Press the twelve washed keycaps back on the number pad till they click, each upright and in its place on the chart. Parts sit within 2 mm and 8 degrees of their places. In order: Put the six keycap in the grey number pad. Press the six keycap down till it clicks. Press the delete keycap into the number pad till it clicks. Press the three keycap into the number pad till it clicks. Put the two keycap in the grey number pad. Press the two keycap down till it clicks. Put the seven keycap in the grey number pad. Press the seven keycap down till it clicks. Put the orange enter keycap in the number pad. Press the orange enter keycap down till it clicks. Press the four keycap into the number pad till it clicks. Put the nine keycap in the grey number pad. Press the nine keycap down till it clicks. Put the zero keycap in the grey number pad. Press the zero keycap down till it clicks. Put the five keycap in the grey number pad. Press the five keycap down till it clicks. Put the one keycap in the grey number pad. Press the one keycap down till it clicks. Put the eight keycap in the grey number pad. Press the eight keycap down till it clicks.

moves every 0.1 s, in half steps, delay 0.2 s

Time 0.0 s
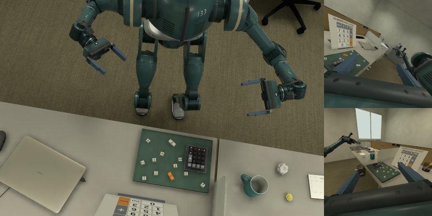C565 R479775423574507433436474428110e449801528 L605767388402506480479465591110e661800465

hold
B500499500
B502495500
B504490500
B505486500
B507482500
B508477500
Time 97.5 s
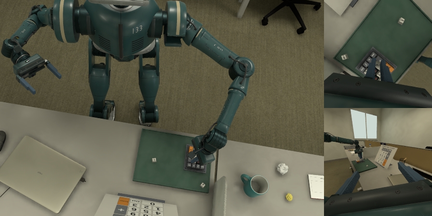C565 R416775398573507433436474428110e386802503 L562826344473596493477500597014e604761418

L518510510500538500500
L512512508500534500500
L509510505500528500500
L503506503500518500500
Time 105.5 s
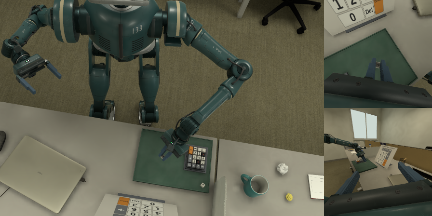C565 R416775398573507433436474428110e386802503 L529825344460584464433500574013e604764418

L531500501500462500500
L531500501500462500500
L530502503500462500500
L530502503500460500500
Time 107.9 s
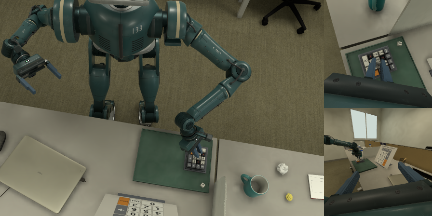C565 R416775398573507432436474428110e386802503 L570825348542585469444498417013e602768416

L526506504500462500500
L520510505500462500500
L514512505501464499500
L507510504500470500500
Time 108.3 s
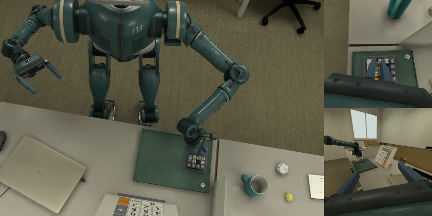C565 R416775398573507433436474428110e386802503 L575826349548586481467498406013e600770414

L504506501500482500500
hold
hold
hold
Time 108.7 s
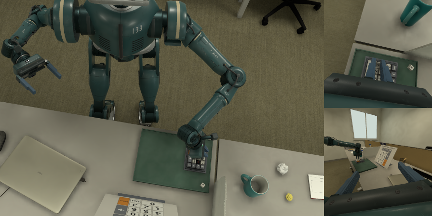C565 R416775398573507433436474428110e386802503 L577828349551586491485498401013e598771412

L500506500
L500512500497500500500
L500514500
L500508500
L500504500
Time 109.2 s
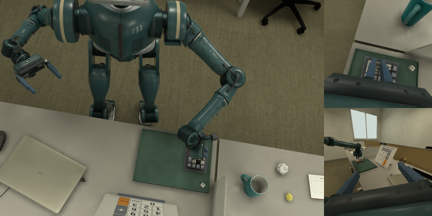C565 R416775398573507433436474428110e386802503 L577830349551585490485497401013e598772412

hold
L500500500
hold
L500500500500500500510
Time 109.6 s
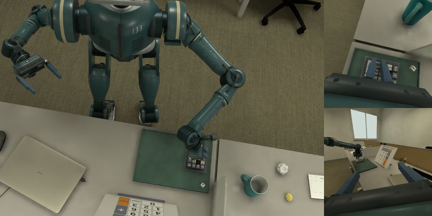C565 R416775398573507433436474428110e386802503 L577831349551585490485497401013e598772412

L500500500500500500506
hold
hold
hold
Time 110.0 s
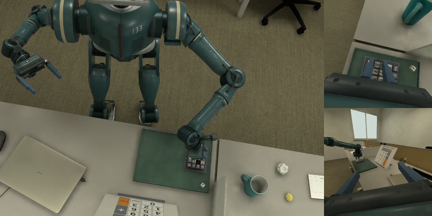C565 R416775398573507433436474428110e386802503 L577830349551585490485497401019e598772412

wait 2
L500496500
L500494500503500500480
L500494500
L500498500500500500500
hold
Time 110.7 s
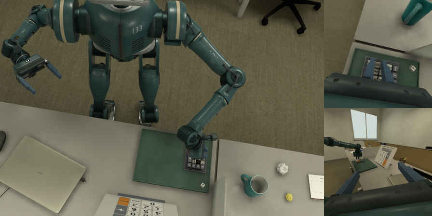C565 R416775398573507433436474428110e386802503 L577830350551586490484498401010e598772412

hold
L500506500
L500512500
L500514500
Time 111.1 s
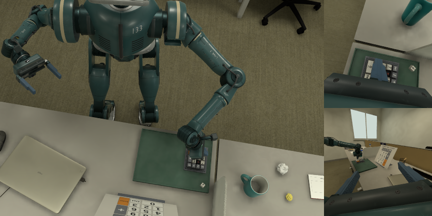C565 R416775398573507433436474428110e386802503 L577830350551586490484498401000e598772412

L500516500
L500516500
hold
hold
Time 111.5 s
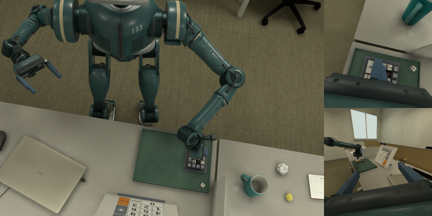C565 R415775398573507433436474428110e386802503 L577831350551585490485498401000e597772412

L500504500
L499492499500502500500
L500484492500510497500
L499478480498520493527
L498482458497528489500
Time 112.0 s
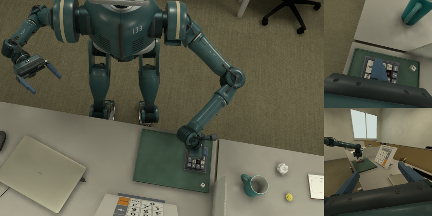C565 R416775398573507432436474428110e386802503 L577829349552585489482498402000e598772412

L494490432496534486500
L493498413495536485500e469494466
L492502401492536485500e464496465
L493514407491534486500e464500468
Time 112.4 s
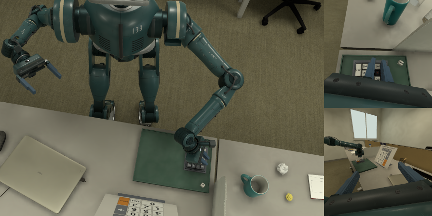C565 R416775398573507433436474428110e386802503 L575827335556579473459498409025e594770407

L493526421491534486500e472510480
L496528445491532489500
L498526466494526492500
L499514483496514496500
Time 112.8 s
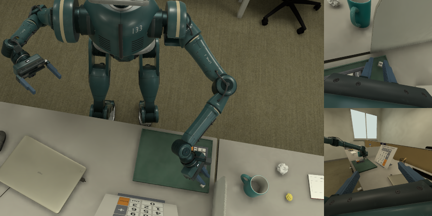C565 R416775398573507432436474428110e387802503 L574831318554571455437498422027e587772402

hold
hold
hold
L500508500
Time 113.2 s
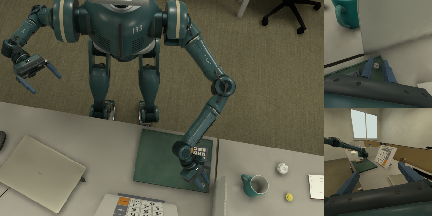C565 R416775398573507433436474428110e387802503 L574833316552569450433498426027e587772403

L500514500
L500514500
L500508500
hold
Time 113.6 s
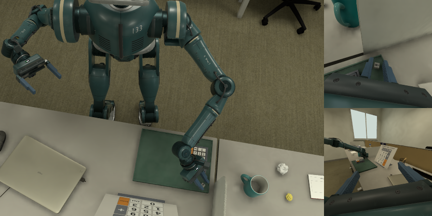C565 R416775398573507433436474428110e387802503 L573835316552569450433498426027e587773403

hold
L500500500500502500483
hold
hold
hold
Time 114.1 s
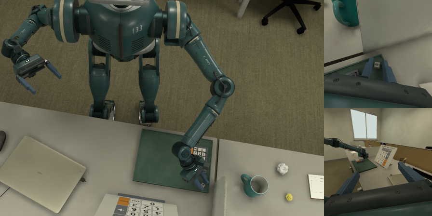C565 R416775398573507433436474428110e387802503 L573835316552569450432498427017e587774403

hold
L500500500500500500496
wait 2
L497476503500506500500
L490454508500514500500
L481452518500524500500
